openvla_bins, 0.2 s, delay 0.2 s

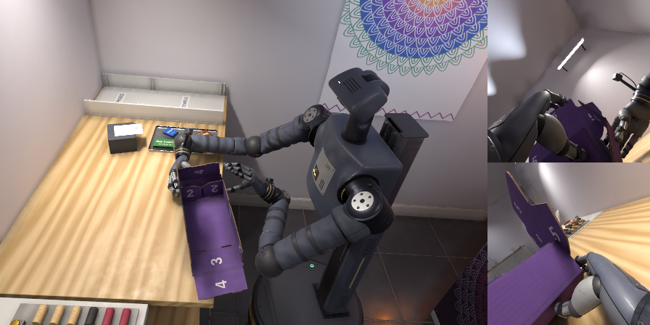R -197 86 1349, 61 73 -31, -72 35 -60, 82, tips 15 6 125, 22 105 125, 4 101 125, -13 98 122, -27 96 107. L -57 57 1310, -99 8 -10, 1 85 53, 96, tips 15 7 124, 21 -104 125, 4 -106 126, -13 -107 122, -28 -104 102. Base. Camera 1834, 9 -78 -62

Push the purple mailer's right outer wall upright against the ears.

130 130 126 126 145 144 169 128 129 128 128 126 129 128 127 128 128 128 128 128 127 128 127 127 129 121 130 123 255 128 129 128 128 128 128 128 128 128 128 128 128 128 128 128 128 128 128
